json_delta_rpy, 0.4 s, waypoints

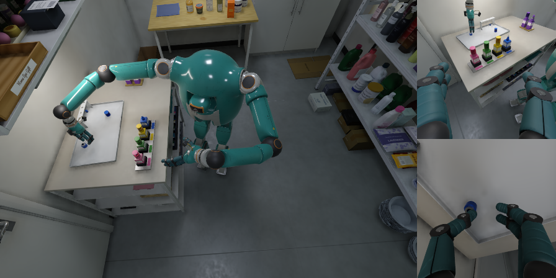R 477 -624 918, 11 0 -99, -4 100 -1, 33, tips 0 -26 146, 12 25 147, -12 25 147. L 459 -7 1098, -16 -87 -47, -97 22 -8, 126, tips 0 75 145, 12 -74 147, -12 -74 147. Base. Camera 793 305 1874, -48 -21 -85, -32 95 -5

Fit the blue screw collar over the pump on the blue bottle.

{"right": {"position": {"x": 17.7, "y": -37.9, "z": -16.8}, "rotation": {"roll": 0.7, "pitch": -1.0, "yaw": -14.6}, "thumb": {"thumb_x": 0.0, "thumb_y": 0.7, "thumb_z": 0.0}, "index": {"index_x": 0.0, "index_y": -0.3, "index_z": 0.1}, "middle": {"middle_x": 0.0, "middle_y": -0.5, "middle_z": -0.1}}, "left": {"position": {"x": -0.2, "y": 0.2, "z": -0.6}, "rotation": {"roll": 0.0, "pitch": 0.1, "yaw": 0.0}}, "base": {"forward": 0.0, "left": 0.1, "turn_left": 0.0}}
